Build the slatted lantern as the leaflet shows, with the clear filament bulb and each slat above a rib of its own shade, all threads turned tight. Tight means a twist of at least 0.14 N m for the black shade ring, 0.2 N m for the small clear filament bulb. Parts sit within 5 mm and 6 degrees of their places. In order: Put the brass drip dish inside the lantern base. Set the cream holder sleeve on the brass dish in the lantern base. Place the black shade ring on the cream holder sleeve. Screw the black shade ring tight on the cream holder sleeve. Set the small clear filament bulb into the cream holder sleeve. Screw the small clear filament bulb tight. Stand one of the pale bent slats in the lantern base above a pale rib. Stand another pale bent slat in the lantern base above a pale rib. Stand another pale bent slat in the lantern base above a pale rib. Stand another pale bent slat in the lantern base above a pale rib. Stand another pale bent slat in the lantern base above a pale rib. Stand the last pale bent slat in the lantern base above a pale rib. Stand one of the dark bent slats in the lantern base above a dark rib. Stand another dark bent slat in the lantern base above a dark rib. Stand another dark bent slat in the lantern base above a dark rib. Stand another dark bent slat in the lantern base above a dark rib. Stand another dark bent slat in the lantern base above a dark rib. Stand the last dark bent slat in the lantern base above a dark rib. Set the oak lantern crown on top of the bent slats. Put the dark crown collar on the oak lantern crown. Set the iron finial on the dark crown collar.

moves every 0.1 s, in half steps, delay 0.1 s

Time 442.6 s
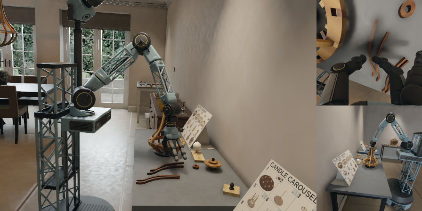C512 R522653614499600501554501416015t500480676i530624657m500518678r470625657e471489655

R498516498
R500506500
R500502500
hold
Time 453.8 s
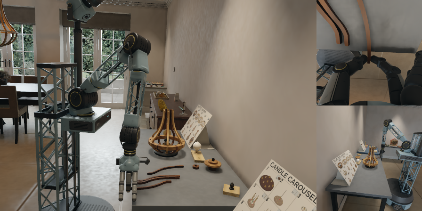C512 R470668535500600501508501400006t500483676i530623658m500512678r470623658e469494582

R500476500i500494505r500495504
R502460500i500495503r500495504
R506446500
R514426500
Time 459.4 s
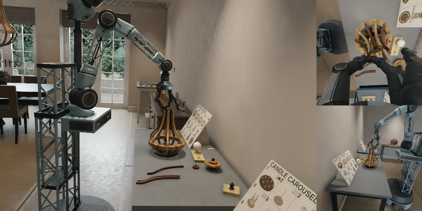C512 R511588667502600497600498500003t500485675i530596676m500511678r470596676e414456652

hold
R500500500498498500500
hold
hold
R498500500
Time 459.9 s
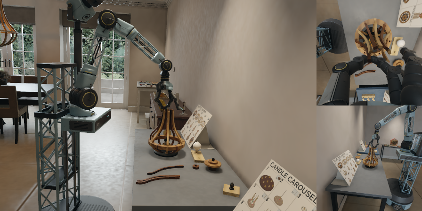C512 R511588667502600496600498501003t500485675i530595676m500511678r470595676e414456652

hold
hold
hold
hold
hold
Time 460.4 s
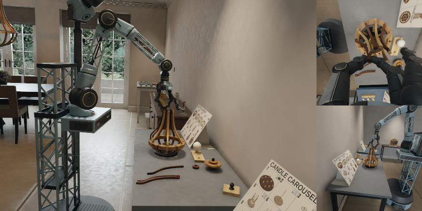C512 R511588667502600496600498501003t500485675i530595676m500511678r470595676e414456652

R500502500
R500504500
R500508500
R500510500500500498500
R500510500
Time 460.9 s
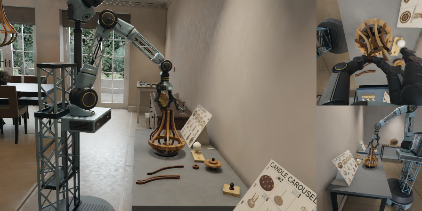C512 R511589667502600496600498501003t500485675i530595676m500511678r470595676e415456653

R500508500
hold
hold
hold
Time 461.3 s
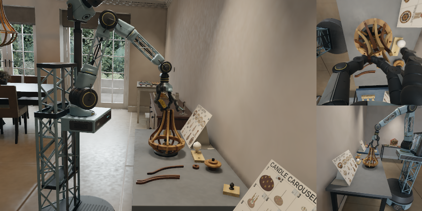C512 R511591668503600496600497501003t500485675i530595676m500511678r470595676e415456653

R500506500
R500512500
R500516500
R500514498
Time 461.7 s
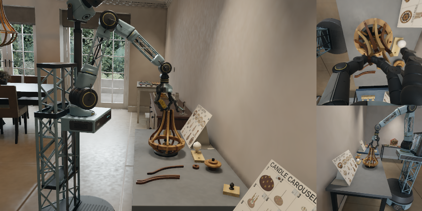C512 R511592668503600496600497501003t500485675i530595676m500511678r470595676e416456654

hold
hold
hold
hold
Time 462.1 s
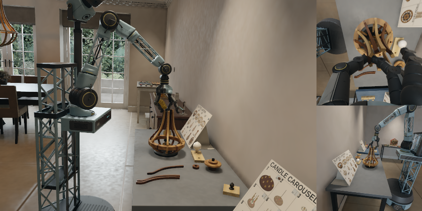C512 R511594667503600496600497501003t500485675i530595676m500511678r470595676e417457654

R500502500t500507497m500489495
Rt500501499m500498499
Rt500499500m500501500
hold
Rt500499500
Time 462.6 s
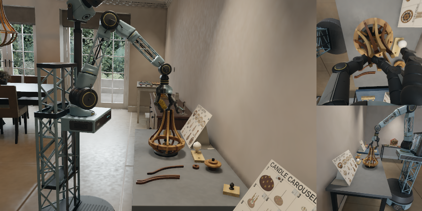C512 R511594667503600496600497501007t500484675i530595676m500514678r470595676e417457654

Rt500499500m500500499
Rt500495500m500504500
Rt500493500i500513493m500508500r500513493
R500498500t500497500i500517491m500504500r500517491
R500486500i500519489r500518489
R500472500t500502500i500516489m500499500r500515489
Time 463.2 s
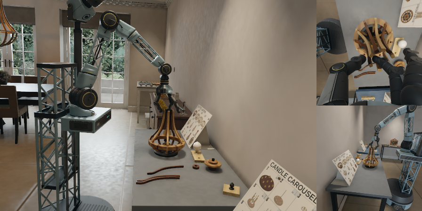C512 R511594667503600496600497501018t500478675i530605671m500519678r470605671e417457654

R498460498i500512490r500512491
R496456490500494500500i500509493r500509492
R489456474500480500500r500505495
R481462453500466502500i500503497r500502498
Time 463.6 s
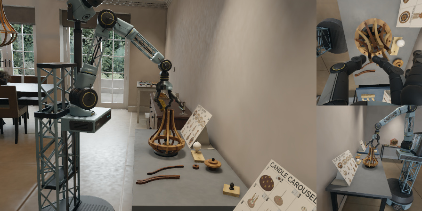C512 R510587667503600496600497503015t500480675i530621660m500518678r470623659e413455650

R474474427500450502500i500501499r500505496
R473486411500442502500r500505496
R477502405500438502500
R485514408500440502500
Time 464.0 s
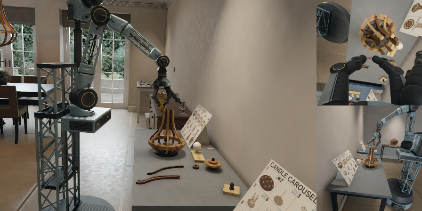C512 R506581653504600498594497535015t500480675i530625657m500518678r470624658e406452640

R493526416500442502500
R498532420500444502500
R502538424498444502500
R506546430498444502500e542508513
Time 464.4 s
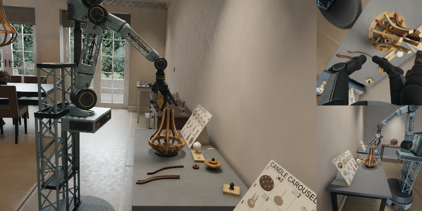C512 R504586635503600500570497571015t500480675i530625657m500518678r470623658e406452635

R510552434498446500500e550512514
R514558436498446500500
R514564436498444500500
R518572441498444500500
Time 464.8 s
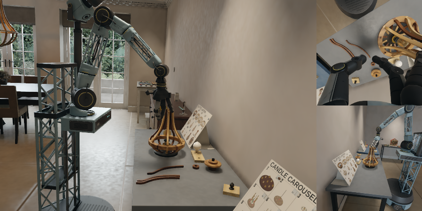C512 R505596621502600501537498593015t500480675i530625657m500518678r470623658e416454637

R518580445498444500500
R520590447498442500500
R522600449500440500500
R523610455500442500500e603550469
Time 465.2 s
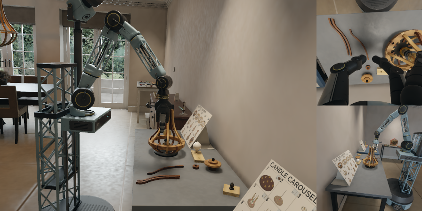C512 R510613609501600501496499600015t500480675i530625657m500518678r470623658e434460635

R521616463498446500500
R517618473498452498500
R513614482500460498500
R508600486500470498500r500502498
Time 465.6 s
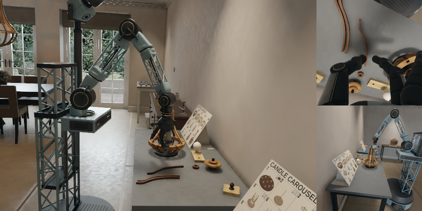C512 R514638601500600501458499591015t500480675i530625657m500518678r470623658e456472627

R506576494500482498500
R502550500500490498500
R500528500
R500516500e508508486
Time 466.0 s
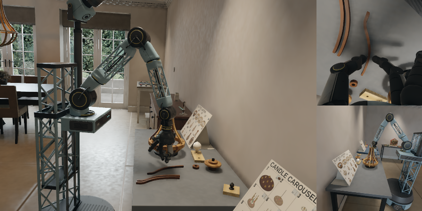C512 R516655599500600501444499583015t500480675i530625657m500518678r470623659e468482619

R500506500e502502488
R500502500
hold
hold
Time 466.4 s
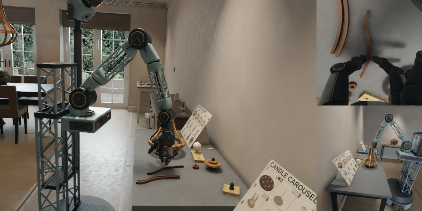C512 R516657599500600501444500583015t500480675i530625657m500518678r470623659e470483617

hold
R498512500
R498524500
R500534500
R500534500
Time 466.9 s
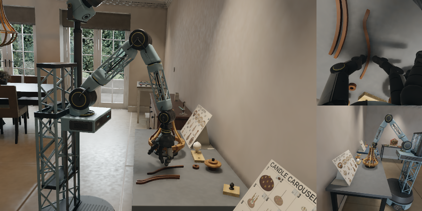C512 R515660599500600501444500583015t500480675i530625657m500518678r470623659e471485617

R500530500
R500522500
R500510500
hold
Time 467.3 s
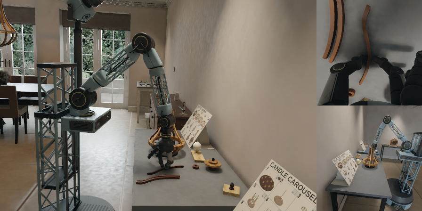C512 R515666599500600501444500583015t500480675i530625657m500518678r470623659e475489615

R500500500
hold
Rm500498500r500502498
Rt500504500m500495500
R500502500
R500504500m500495500
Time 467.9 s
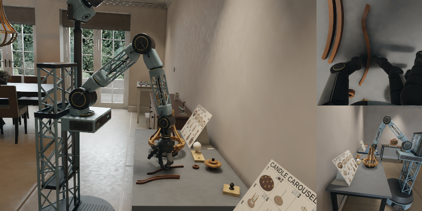C512 R515666599500600501444500583013t500481675i530625657m500517678r470622659e475490614

Rt500504501m500495500
R500504500t500499500m500499499
Rt500503498i500498502m500494497r500501499
Rt500506497i500493506m500489495r500498502
Rt500508497i500493506m500486494r500494505
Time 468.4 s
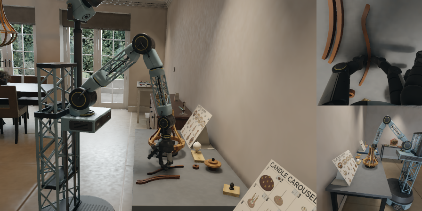C512 R516666599501600500444500583007t500483675i530624657m500513678r470622660e476490614

R500502500i500492506r500492507
R500492500i500492506r500491506
R498482500500502500500t500508497i500492506r500493505
R498472498500506500500i500492505r500493505
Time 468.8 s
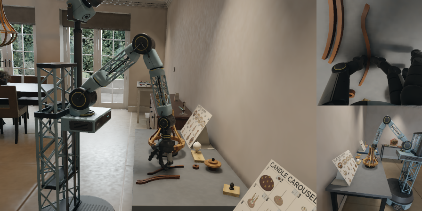C512 R516666599500600500444500583005t500484675i530615665m500512677r470613667e475490615

R498470494500514500500i500492505m500488495r500492505
R497470482500532500500i500492505r500496503
R491472472500550502500i500492505r500499500e486484516
R487476460500562502500i500492504r500499500e488488516
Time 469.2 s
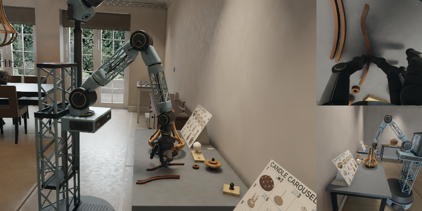C512 R515660597501600500454500589005t500484675i530606671m500512677r470605672e472486616

R487482454500570500500i500495502r500501499e492492512
R485488452500574500500i500497501e498498508
R485490454500574500500i500496502e502500508
R485492454500574502500
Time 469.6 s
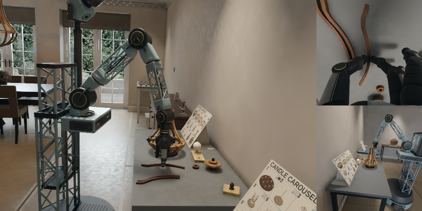C512 R513656589501600501495499600005t500484675i530598675m500512677r470601675e470484618

R485494454498572502500
R487498454498572500500
R487498456500574500500
R485498454500574500500e512512510
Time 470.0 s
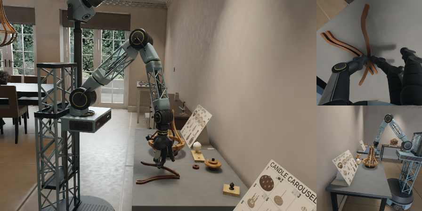C512 R509655579500600500553500585005t500484675i530595677m500512677r470602674e471485620

R485498456500572500500e514514514
R485500458498572500500
R487500456500574500500
R487502456500574500500
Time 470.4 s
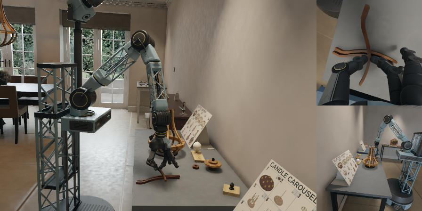C512 R507654571501600501586499551005t500484675i530594677m500512677r470602674e474487621

R487502456500572500500e522524509
R487504456498572502500
R487504456500574502500
R485506454500574500500
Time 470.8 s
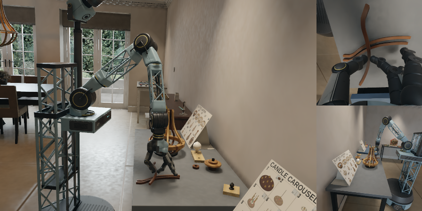C512 R504655561500600500600500493005t500484675i530594677m500512677r470603674e478492623

R483508453498574500500
R485512454498574500500e526534493
R487516456500572500500e530540493
R487520458500566500500e530540491
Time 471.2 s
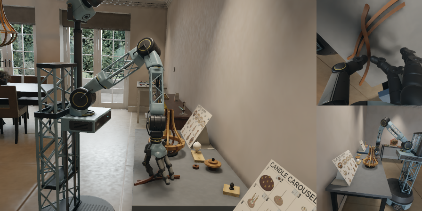C512 R501656552500600500585500447005t500484675i530594677m500512677r470603674e483498622

R487524464500558500500e526538489
R491528478498540500500e520532487
R496528488498522498500e516526490
R500526496500510498500e512520490
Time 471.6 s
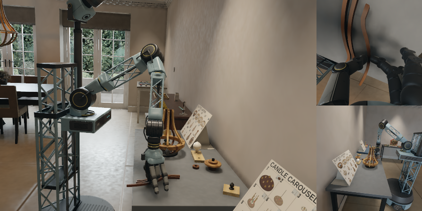C512 R498662544500600501551501414005t500484675i530594677m500512677r470603674e489506620

R500522500e508516490
R500514500e504508494
Re502502498
hold
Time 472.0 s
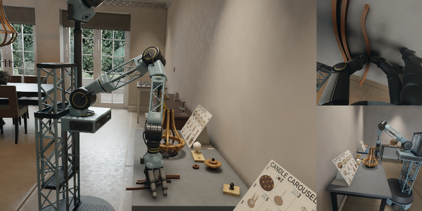C512 R498666543501600501547500411005t500484675i530594677m500512677r470603674e491510618

hold
Rt500506498m500491497r500504497
Rt500502499m500497499r500502499
Rt500499500m500501500r500501500
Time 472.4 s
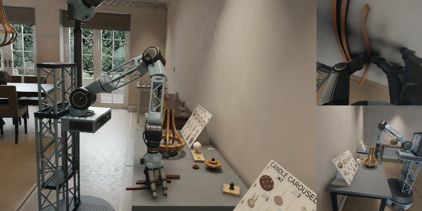C512 R498666543501600501547500412005t500484675i530594677m500512677r470602674e491510618

R500498500
R500486500t500499500
R498472500500502500500t500499500m500500499r500499500
R488456496500506500500t500496500i500506497m500504500r500504498
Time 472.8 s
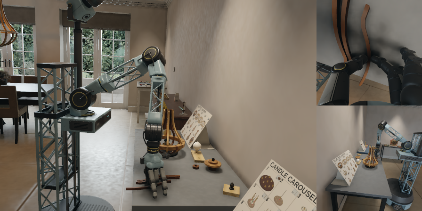C512 R498665543501600501547500412008t500483675i530594677m500514678r470603674e490509618

R472446491500512500500t500494500i500517491m500507500r500513492
R441444484500524500500i500520488m500507501r500515490
R415454479500534502500i500519487r500515489e476466493
R401488475500538502500t500498501i500513490r500510492e487488472
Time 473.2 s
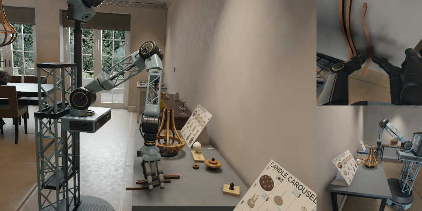C512 R492655541501600500538500408017t500478675i530608669m500519678r470612667e485501619

R403524475500538500500i500510492r500507494e501510452
R423550478500530500500i500506495m500501500r500505496
R452556485500520502500i500504497
R478552495500510502500
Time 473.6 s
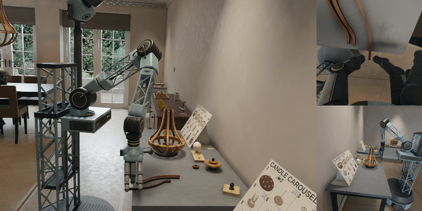C512 R473658536502600500513500401021t500476676i530622659m500521678r470622660e484501611

R492544498
R498530500
R500520500500500500500
hold
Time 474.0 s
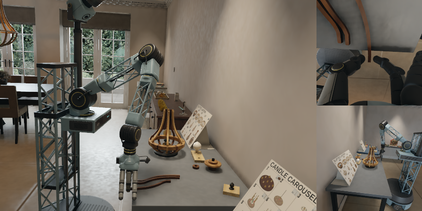C512 R470667535501600501509501400022t500476676i530625657m500521678r470624657e487507604

R500504500
hold
hold
hold
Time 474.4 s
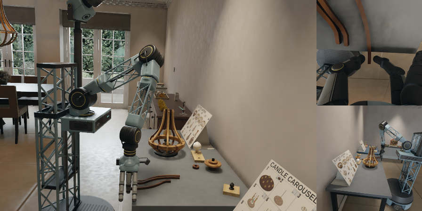C512 R470669535501600501508501400022t500476676i530625657m500521678r470624657e488508603

Rt500504500m500497500
Rt500506500m500495500
hold
Rt500506500m500495500
Rt500506500m500495500
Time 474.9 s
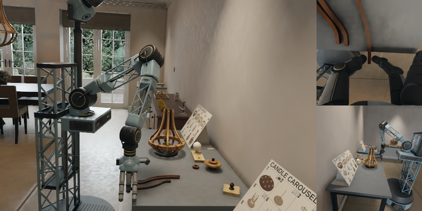C512 R470669535501600501508501400013t500481676i530625657m500517678r470624657e488508603

Rt500506500m500495500
Rt500506500m500495500
Rt500502498m500496498r500499501
R500494500t500502498i500497503r500496503
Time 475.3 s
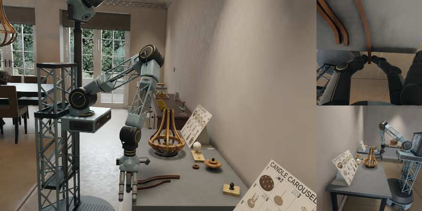C512 R470668535501600501508501400006t500485677i530625657m500514679r470624657e488508603

R500484500i500495504r500495504
R502470502i500495504r500495504e493484520
R504456502i500496503r500494505e489476528
R508438502i500495504r500494505e483464537
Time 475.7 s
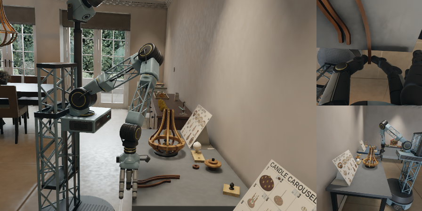C512 R471664536501600501508501400006t500485676i530619661m500514678r470619662e487506605

R516416500i500494504e473452549
R528404501e470450559
R540400505e470454565
R550404504e474462565
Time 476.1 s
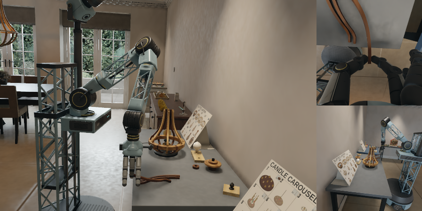C512 R475646536501600501508500400006t500485676i530613666m500514678r470614666e481497615

R558408504e480472561
R568416504e486480554
R578422506500500500500e489488548
R584432507e495498542
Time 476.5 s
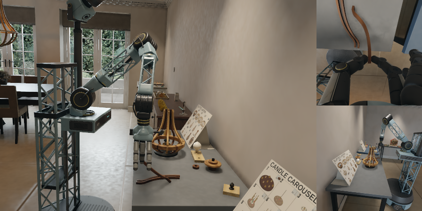C512 R487627537501600500508500400006t500485676i530613666m500514678r470614666e476490628

R586442509e501504534
R574450514500494500500e499500528
R551454522500486500500
R531452543500472500500
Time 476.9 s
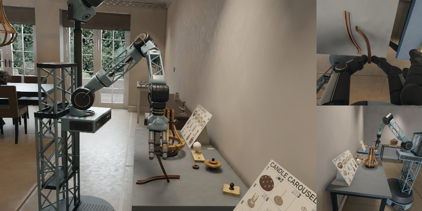C512 R503615540500600500511500401006t500485676i530613666m500514678r470614666e476489636

R520446565500458500500
R517442584500448500500e431444548
R511440594500440500500e422442550
R511444598500436502500e415444545
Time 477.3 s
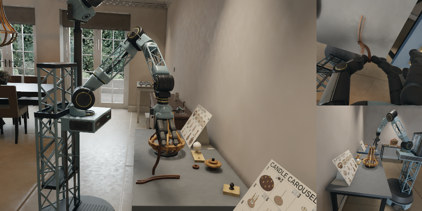C512 R507604554500600500542499409006t500485676i530613666m500514678r470614666e465480644

R509450600500434502500e411446535
R507454602502434502500e409450527
R505456602502432502500e410452517
R505460602500432502500e412456509
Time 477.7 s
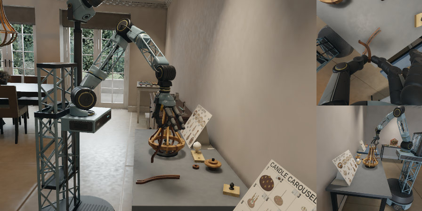C512 R509593575500600499579499439006t500485676i530613666m500514678r470614666e446469653

R505464602500432502500e416460503
R505468602500432502500e420466494
R503472604500432502500e426470488
R503474604500432502500e431474484
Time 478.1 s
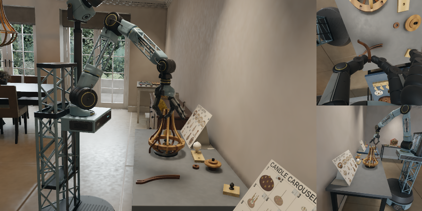C512 R509586597500600498599500485006t500485676i530613666m500514678r470614666e427460653

R503476606500432502500e439478480
R503480606502432500500e449482482
R503484608502434500500
R503490610500434500500
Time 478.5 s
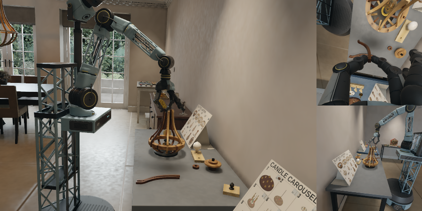C512 R510581616501600498596500529006t500485676i530613666m500514678r470614666e414455650

R503494612500434502500
R503500610500438502500
R505508604500444500500
R507514586502454500500e505506524
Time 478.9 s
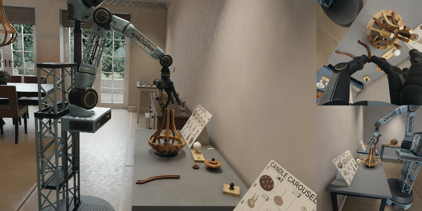C512 R511580642501600497568501573006t500485676i530613666m500514678r470614666e409454649

R506516560502466500500
R507516536502480500500
R505512518
R502508510500498500500
